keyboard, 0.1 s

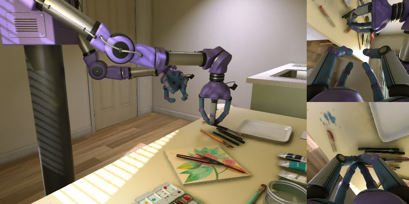R 259 331 940, -2 100 4, -30 3 -95, 3, tips 0 -11 177, 12 -3 178, -2 11 178, -12 2 178. L 120 243 1083, 13 38 -92, 64 -74 -22, 50, tips 0 35 179, 34 0 179, 0 -35 179, -35 0 179. Camera 1117, 0 25 97, 100 0 0

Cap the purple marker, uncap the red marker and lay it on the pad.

R> f1 x3
